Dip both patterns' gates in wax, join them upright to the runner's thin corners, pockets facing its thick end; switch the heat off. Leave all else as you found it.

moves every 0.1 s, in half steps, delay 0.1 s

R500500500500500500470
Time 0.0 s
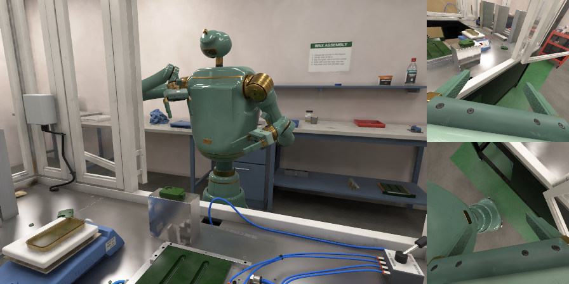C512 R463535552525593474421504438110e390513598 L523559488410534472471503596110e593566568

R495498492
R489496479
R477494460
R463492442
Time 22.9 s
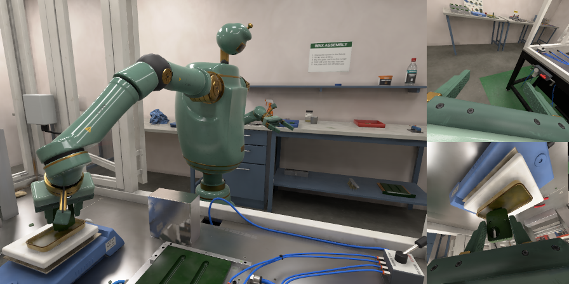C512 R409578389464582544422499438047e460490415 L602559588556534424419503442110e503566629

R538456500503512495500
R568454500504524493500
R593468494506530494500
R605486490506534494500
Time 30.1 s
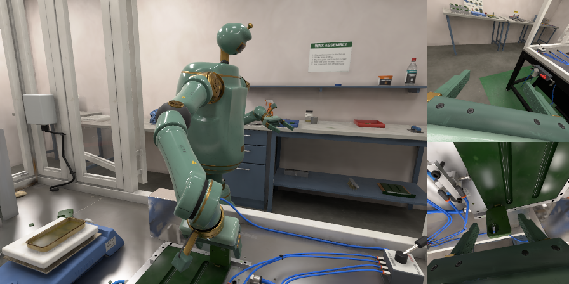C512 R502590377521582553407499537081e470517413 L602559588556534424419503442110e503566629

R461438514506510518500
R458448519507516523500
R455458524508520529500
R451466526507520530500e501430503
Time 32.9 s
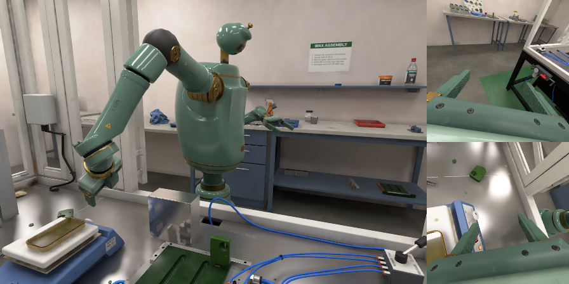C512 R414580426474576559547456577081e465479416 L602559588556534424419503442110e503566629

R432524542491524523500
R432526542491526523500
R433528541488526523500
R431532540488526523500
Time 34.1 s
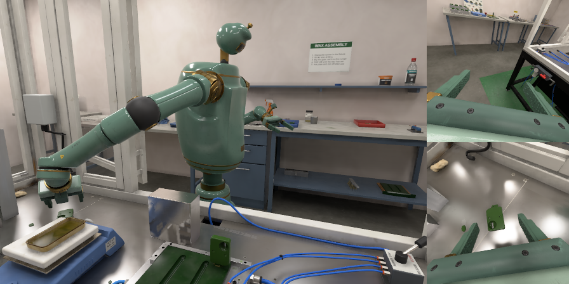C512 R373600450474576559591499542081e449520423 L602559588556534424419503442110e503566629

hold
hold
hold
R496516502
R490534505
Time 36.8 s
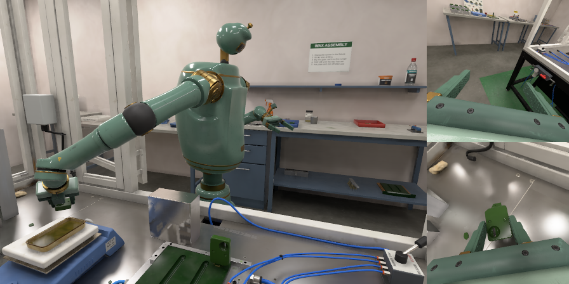C512 R370599452473577558590498544047e448520424 L602559588556534424419503442110e503566629

R512462481513476482500
R512472481514474481500
R510478483513474482500
R510478483513474482500
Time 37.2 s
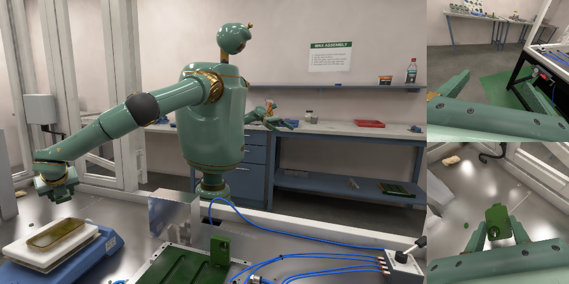C512 R372592448471575560578482560047e451514420 L602559588556534424419503442110e503566629

R512480481514472481500
R513482480514472481500
R513482480514474481500
R513482480514474481500
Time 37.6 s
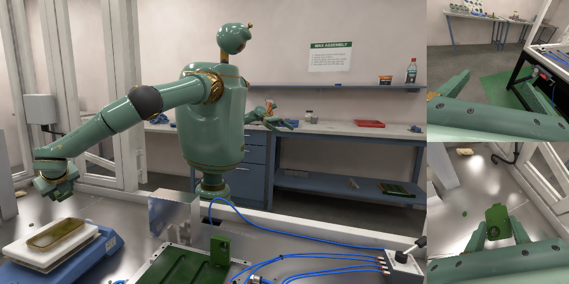C512 R375588444469572562560465571047e454510418 L602559588556534424419503442110e503566629

R512482477514474481500
R514484478514474481500
R514484478513474480500
R513484480513474480500
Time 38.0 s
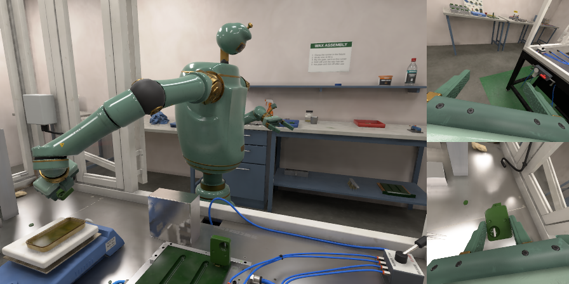C512 R378584439467571563538449577047e456505416 L602559588556534424419503442110e503566629

R514486478515474479500
R514486478515474479500
R514486478514476481500
R514486478514476481500
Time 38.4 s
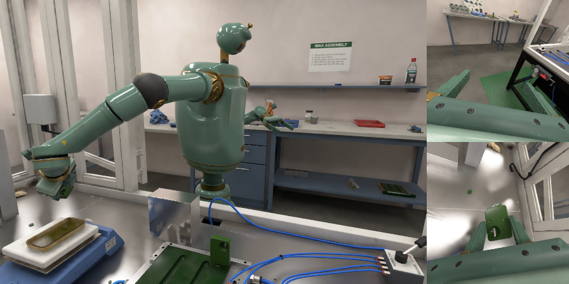C512 R381581434466569564514437576047e458502415 L602559588556534424419503442110e503566629

R515486476514474478500
R515488476514474478500
R513488475514476481500
R513488475514476481500
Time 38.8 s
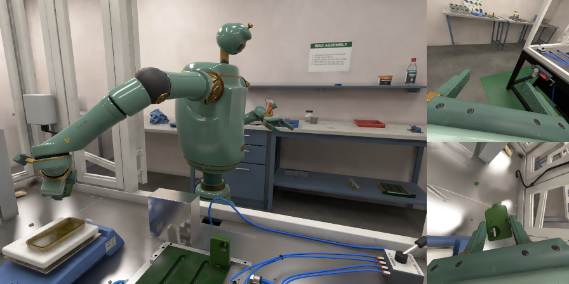C512 R384578428464568564489429569047e460499415 L602559588556534424419503442110e503566629

R515488476515474479500
R516488477515474479500
R515490476514476478500
R515490476514476478500
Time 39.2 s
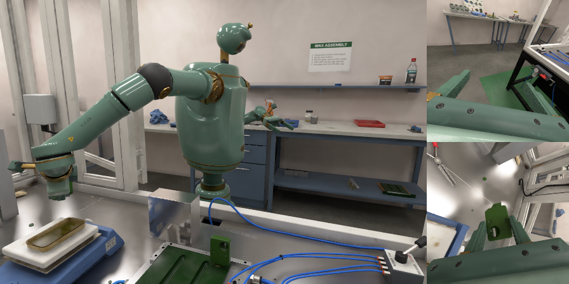C512 R387576423462567564464425556047e461496414 L602559588556534424419503442110e503566629

R513490475515476479500
R515490476515476479500
R516492477515476479500
R515490476515476479500
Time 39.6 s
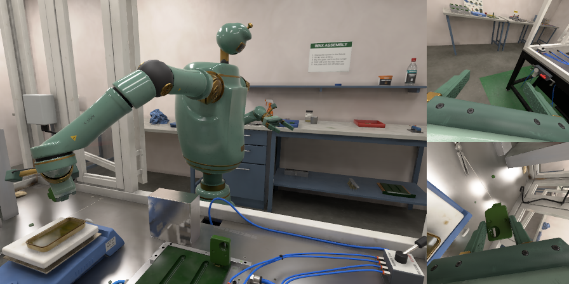C512 R391574418461566564443428539047e462495414 L602559588556534424419503442110e503566629

R515490476515476479500
R515492476514476478500
R514492473514474478500
R516492474515476479500
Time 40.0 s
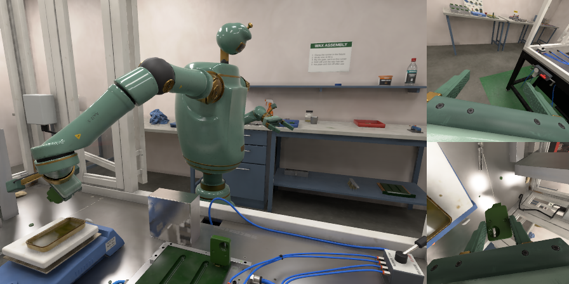C512 R394572412459565564426435519047e462493414 L602559588556534424419503442110e503566629

R515492476515476479500
R515494476515476479500
R516494474515476479500
R516494474515476479500
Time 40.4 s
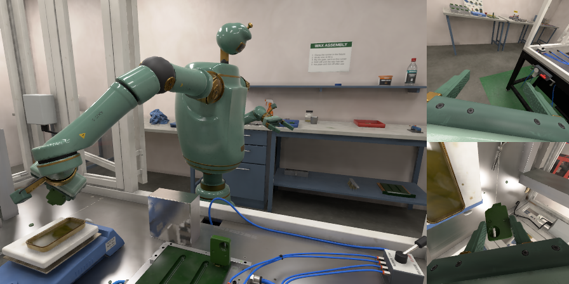C512 R397571406457564564415447496047e463493414 L602559588556534424419503442110e503566629

R515494476515476479500
R516494474514476478500
R516496474515476479500
R516496474515476479500
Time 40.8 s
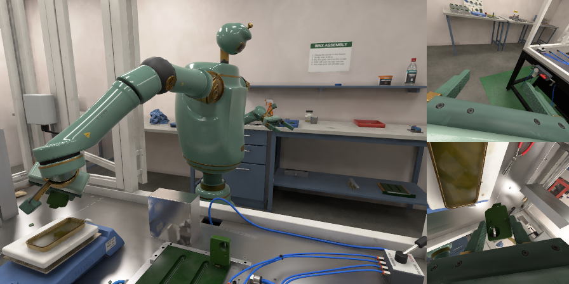C512 R401570401456564563410463475047e463494414 L602559588556534424419503442110e503566629

R516496474515476479500
R516496474515474479500
R516498474515474479500
R516498474515476479500
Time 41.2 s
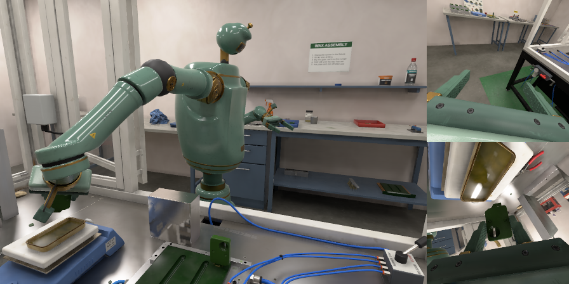C512 R404569395454564561413482454047e463495413 L602559588556534424419503442110e503566629

R515500476514478481500
R514500478512480484500
R509500485510484487500
R506500490505490491500
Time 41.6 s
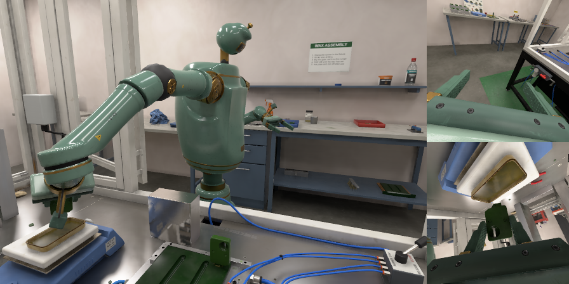C512 R407569390453564560420498440047e463498413 L602559588556534424419503442110e503566629

R503500495503496495500
hold
hold
hold
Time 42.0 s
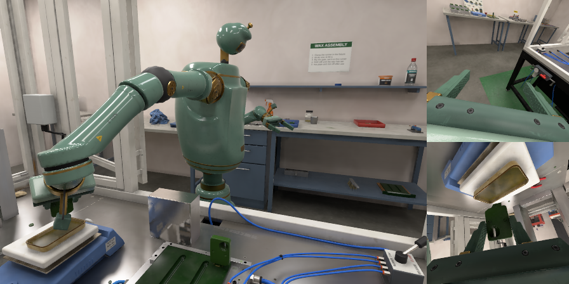C512 R408569390453564561421500439047e462499413 L602559588556534424419503442110e503566629

R498512503
R499524506498500499500
R497532505499498497500
R498532503499498497500
R499530502
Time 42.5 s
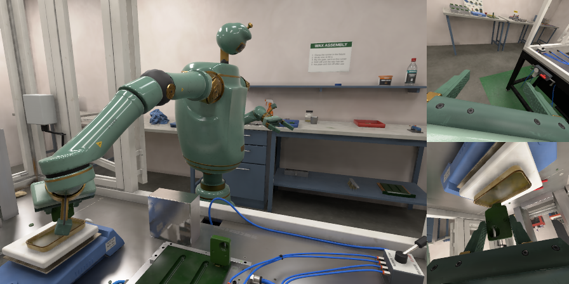C512 R407575391454565560421501438047e461503414 L602559588556534424419503442110e503566629

R500524500
hold
R502504501
R502500501
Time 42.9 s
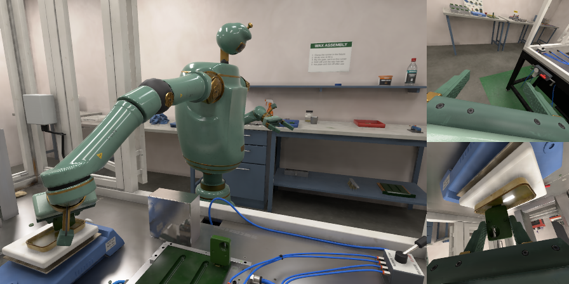C512 R407579391454565560421501438047e461506414 L602559588556534424419503442110e503566629

hold
hold
hold
hold
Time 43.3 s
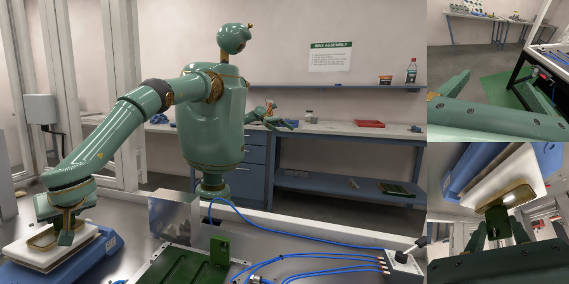C512 R407579391454566560421501438047e461506414 L602559588556534424419503442110e503566629

hold
hold
R500496500
R504482500
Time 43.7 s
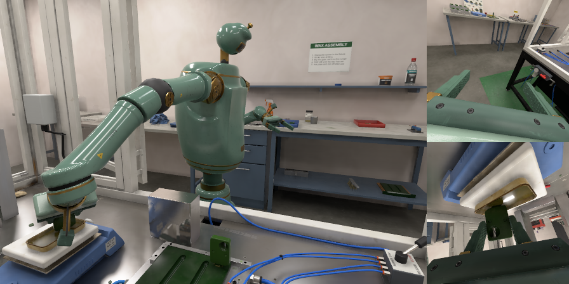C512 R407579391454566560421501438047e461506414 L602559588556534424419503442110e503566629

R511466502500504500500
R527454502496514500500
R542450505494524499500
R555460506494532499500
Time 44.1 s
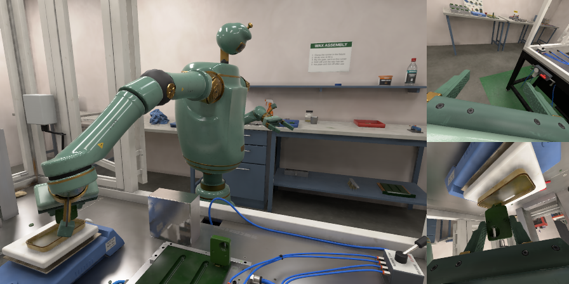C512 R411571391458567561418500443047e463496413 L602559588556534424419503442110e503566629

R562476506494536499500
R568490504495538497500
R572500505495538497500
R575508504497538498500
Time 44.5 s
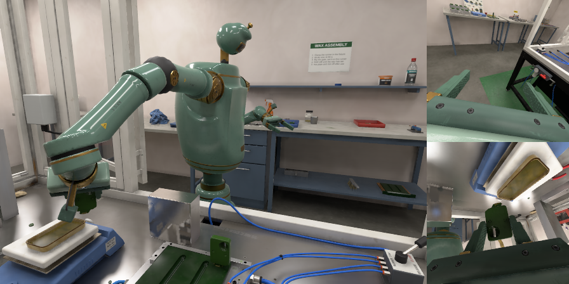C512 R423567392474570566407499464047e464493413 L602559588556534424419503442110e503566629

R578514503497538498500
R581522503499538497500
R583526502499538497500
R586534501501538498500
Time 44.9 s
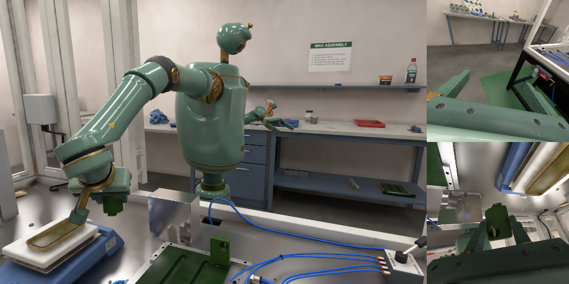C512 R442570392497571570400500495047e465494413 L602559588556534424419503442110e503566629

R589540501504538498500
R592548500505538496500
R591554497507536497500
R579554497507530497500
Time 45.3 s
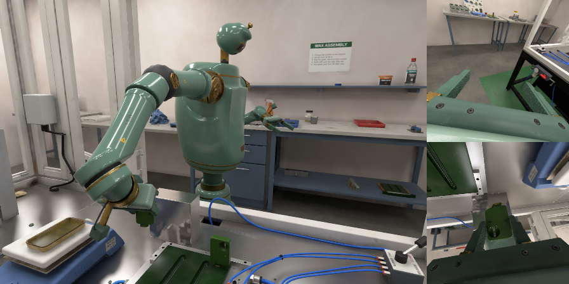C512 R462579393518569571403501523047e464502413 L602559588556534424419503442110e503566629

R561552496506524499500
R535546496503514499500
R513538498
R503532499
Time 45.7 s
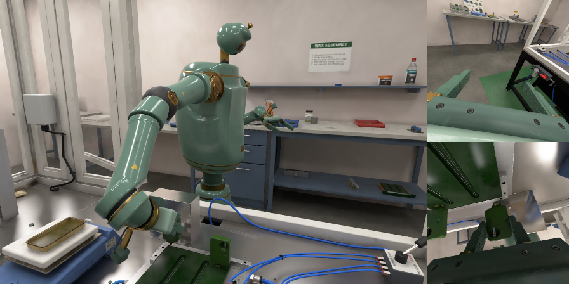C512 R473590392529565570407501537047e464515414 L602559588556534424419503442110e503566629

R500528500
R498518499
hold
hold
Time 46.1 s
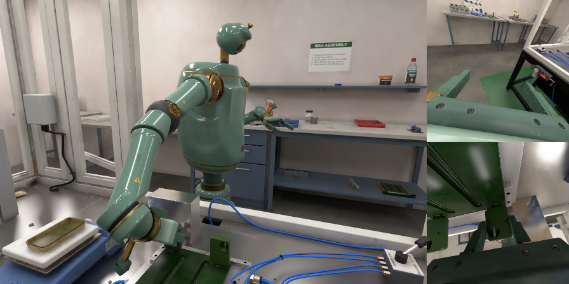C512 R473594392529565570407501537047e466521415 L602559588556534424419503442110e503566629

R500506500
hold
hold
hold
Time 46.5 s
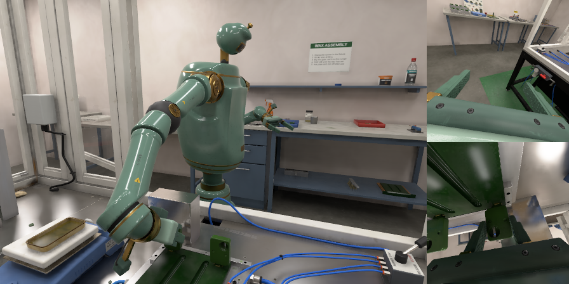C512 R473594392529565570407501537047e466520415 L602559588556534424419503442110e503566629

hold
hold
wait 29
R498502499
R498498499
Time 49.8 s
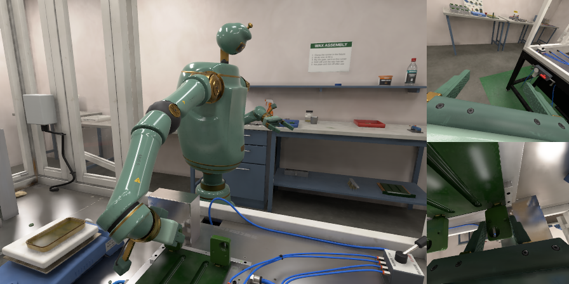C512 R473594392529565570407501537047e465520415 L602559588556534424419503442110e503566629

R498494499
R500492500
hold
hold
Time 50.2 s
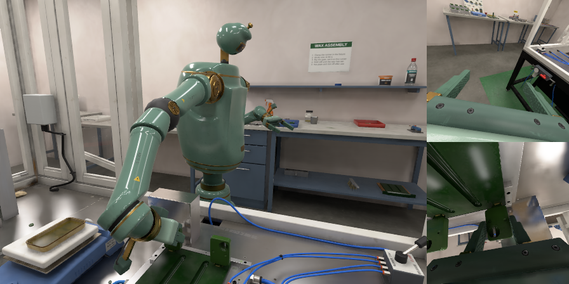C512 R473594392528566570407501537047e465518415 L602559588556534424419503442110e503566629

R500492500501500498529
hold
R499496502
hold
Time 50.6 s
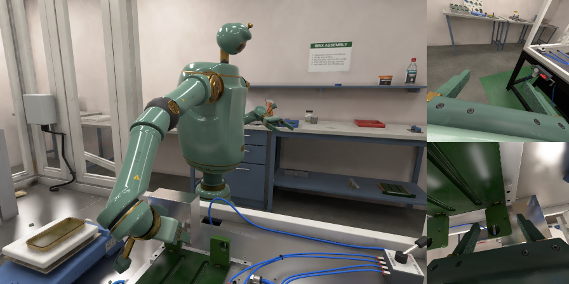C512 R473593392529566570407501537076e465518415 L602559588556534424419503442110e503566629

R497498501
R495484497
R488468493499500502500
R473448490494498506500
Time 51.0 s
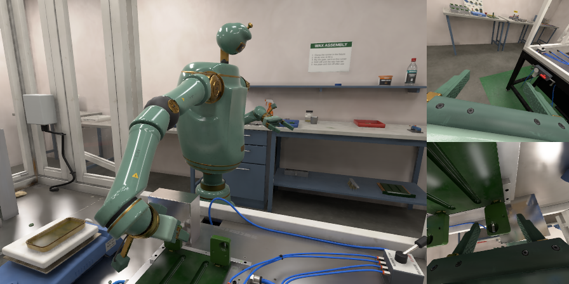C512 R473591391529566570407501537076e465517414 L602559588556534424419503442110e503566629

R459434491489492510500
R452436498484488514500e503388495 Le502500501
R448452508480484518500
R447468517477482519500
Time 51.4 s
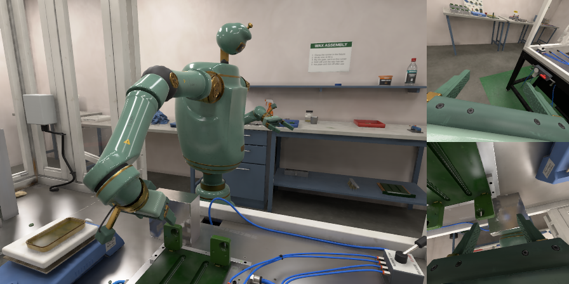C512 R462577390516576563405495529076e465492413 L602559588556534424419503442110e503566629

R449480522475482518500
R450490523473480516500
R453496523474480515500
R456500525473480514500
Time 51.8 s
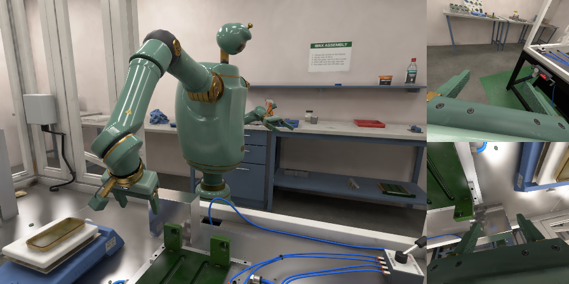C512 R451575395498588548402488517076e466474417 L602559588556534424419503442110e503566629

R459504524471480513500
R460506523472480511500
R460510523472480511500
R462512524471480513500
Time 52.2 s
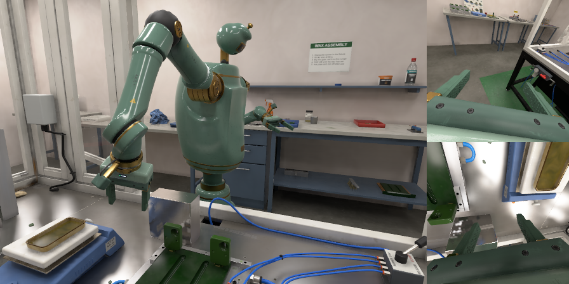C512 R442577400484595527402481506076e467463422 L602559588556534424419503442110e503566629

R463512522471482513500
R464514520470482510500
R467514520470482510500
R468514518469482512500
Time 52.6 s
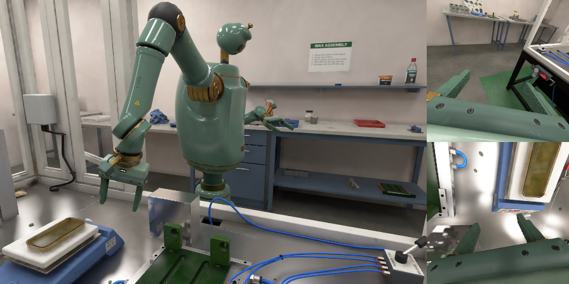C512 R434580405474596502404474498076e470459424 L602559588556534424419503442110e503566629

R468516518468484511500
R470518519469484509500
R468518518469484509500
R466518517468486511500
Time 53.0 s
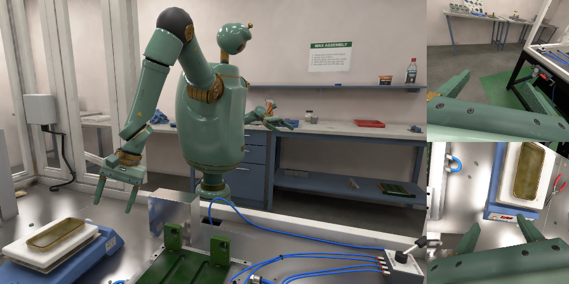C512 R427584409468592477406466495076e475466418 L602559588556534424419503442110e503566629

R466516517467486512500
R466518517465486511500
R464518516465488511500
R464520516467490512500
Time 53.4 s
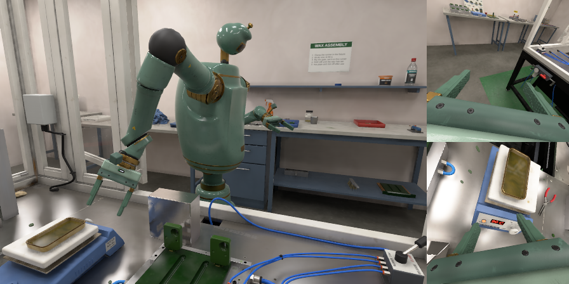C512 R420587413463580452410456496076e467481415 L602559588556534424419503442110e503566629

R466520514467490512500
R467520512468492511500
R469520512469492509500
R476516509477494507500
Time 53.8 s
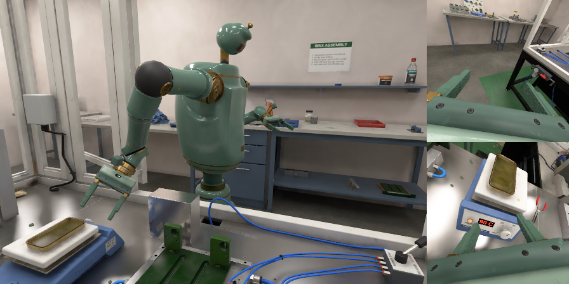C512 R412592417461563433414449502076e459500415 L602559588556534424419503442110e503566629

R485512505485496505500
hold
R498502499497500501500
R500500500
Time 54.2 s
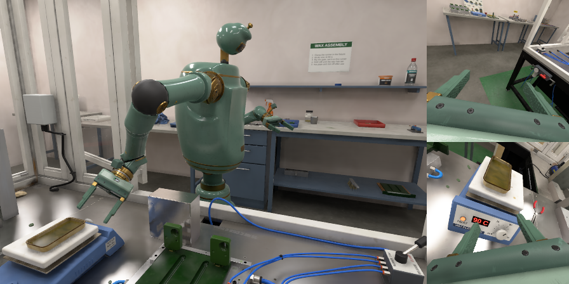C512 R410593417461557428415447504076e457507416 L602559588556534424419503442110e503566629

hold
R499502502500500500483
R492512505
R486522508500502500500
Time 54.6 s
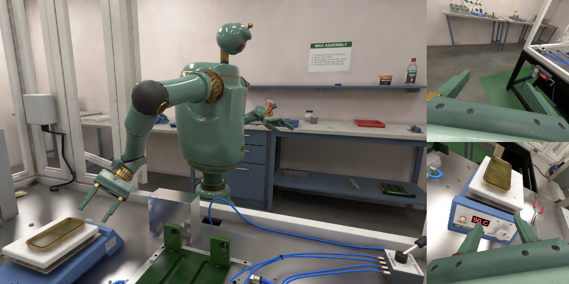C512 R410594418461557428415447504059e457508416 L602559588556534424419503442110e503566629

R482528510
R481530512
R483526513
R488520512
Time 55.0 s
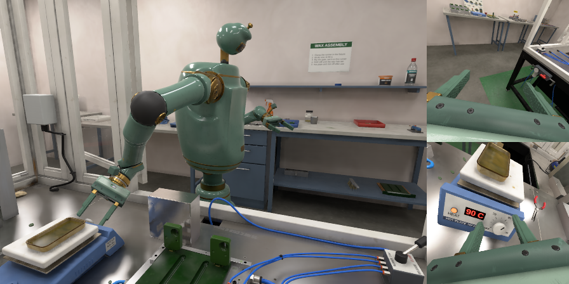C512 R406601420461557428415448505059e455516418 L602559588556534424419503442110e503566629

R493510507
hold
R500500500
hold
R500500500500500500465
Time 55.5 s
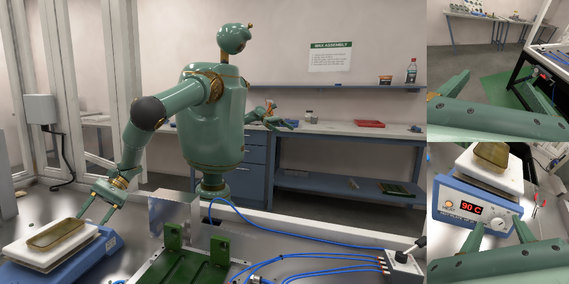C512 R405602421461557428415448505059e455518419 L602559588556534424419503442110e503566629

hold
hold
R500498500
R500498500501498503500
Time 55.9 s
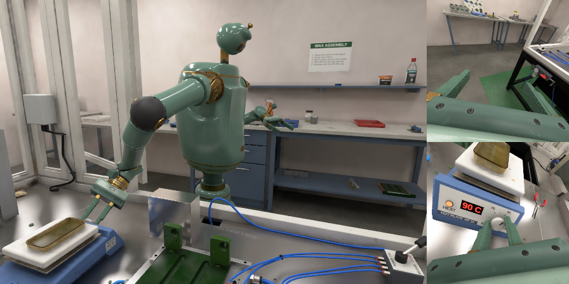C512 R405602421461557428415448505029e455518419 L602559588556534424419503442110e503566629

R500498500507492511494
R500498500513482525500
R500498500523464542500
R500498500534450559500
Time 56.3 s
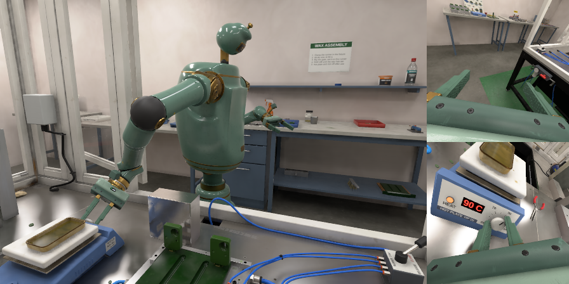C512 R405602421460557428423436492029e455518419 L602559588556534424419503442110e503566629

R500498500540444569500
R500498500542440573500
R499498502545438575500
R499498502544438577500
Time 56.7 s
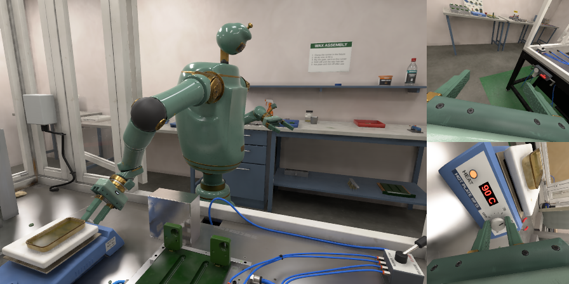C512 R405602421460557428477418447029e455518419 L602559588556534424419503442110e503566629

R499496502544438577500
R499496502544438577500
R499496502544440577500
R499496502542440577500
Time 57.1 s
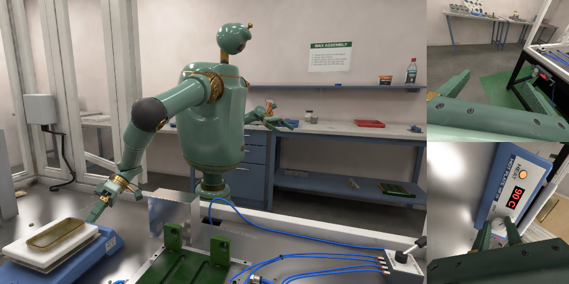C512 R405602421461558428550448431029e456518418 L602559588556534424419503442110e503566629

R499498502542440577500
R499498502540442572500
R499498502535450561500
R499498502528458550500
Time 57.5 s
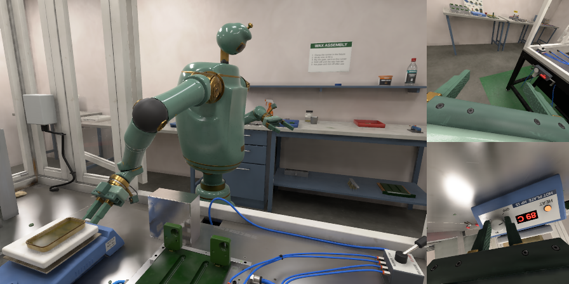C512 R405602421460558429589507456029e456519418 L602559588556534424419503442110e503566629

R499498502522468537500
R499498502515478526500
R499498502506488513500
hold
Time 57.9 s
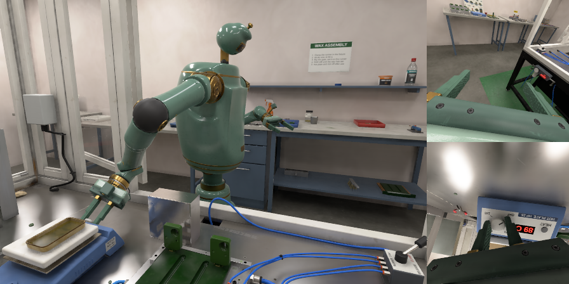C512 R405602421460558429591534476029e457519418 L602559588556534424419503442110e503566629

hold
R499498502502500501540
R499498502502500501540
R501500503500500500530
